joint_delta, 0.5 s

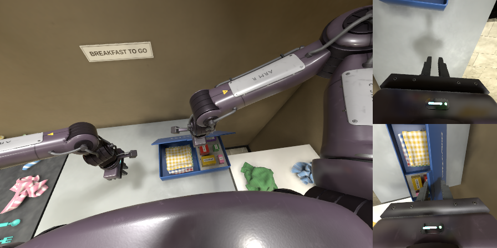R joints 113 26 -122 127 -63 -13 94, 411 -88 300, 31 1 -95, 95 3 31, 30. L joints 97 64 -124 128 -66 -14 62, 329 249 215, 0 0 -100, -100 -2 0, 17. Torso joints 907. Base. Head -8 54. Camera 128 -9 808, 58 -8 -81, -14 -99 0

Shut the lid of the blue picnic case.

R488497491518505460514516 B500500500 E500499
